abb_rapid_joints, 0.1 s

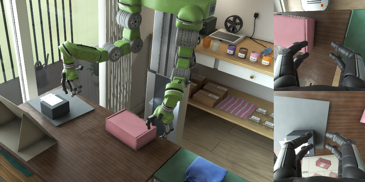R joints 8 -12 86 41 68 -153 -30, 506 -243 1032, 0 6 -100, 3 100 6, 34, tips 18 -26 147, 18 25 146, -18 25 146, -18 -25 147. L joints 24 -21 88 46 87 -161 -36, 449 299 1012, 0 -26 -97, 0 97 -26, 60, tips 18 38 146, 18 -38 146, -18 -38 147, -18 38 147. Torso joints 780. Base. Camera 1520 946 1968, -69 -51 -51, -61 79 5
T_ROB_R: MoveAbsJ [8.3,-12.1,85.9,40.7,68.2,-153.1,-30.4], vmax, fine, tool0;
T_ROB_R: g_MoveTo 34.5;
T_ROB_R: Set_thumb [18.4,-25.6,146.6];
T_ROB_R: Set_index [18.4,24.9,146.5];
T_ROB_R: Set_middle [-18.4,25.2,146.3];
T_ROB_R: Set_ring [-18.4,-25.3,146.6];
T_ROB_L: MoveAbsJ [24.2,-21.5,87.9,45.5,87.0,-161.1,-36.3], vmax, fine, tool0;
T_ROB_L: g_MoveTo 60.2;
T_ROB_L: Set_thumb [18.4,38.3,146.3];
T_ROB_L: Set_index [18.4,-38.0,146.4];
T_ROB_L: Set_middle [-18.4,-37.9,146.6];
T_ROB_L: Set_ring [-18.4,38.0,146.6];
Set_torso [780.2];
Set_base [0.0,0.0,0.0];

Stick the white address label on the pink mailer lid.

T_ROB_R: MoveAbsJ [18.6,-0.3,79.5,32.9,74.7,-152.0,-38.7], vmax, fine, tool0;
T_ROB_R: g_MoveTo 34.6;
T_ROB_R: Set_index [18.4,25.2,146.5];
T_ROB_R: Set_middle [-18.4,25.5,146.4];
T_ROB_R: Set_ring [-18.4,-25.7,146.6];
T_ROB_L: MoveAbsJ [24.1,-21.6,87.9,45.6,87.0,-161.1,-36.3], vmax, fine, tool0;
T_ROB_L: Set_thumb [18.4,38.4,146.3];
T_ROB_L: Set_index [18.4,-37.6,146.3];
T_ROB_L: Set_middle [-18.4,-38.4,146.6];
T_ROB_L: Set_ring [-18.4,38.3,146.6];
Set_base [0.1,-0.2,0.0];
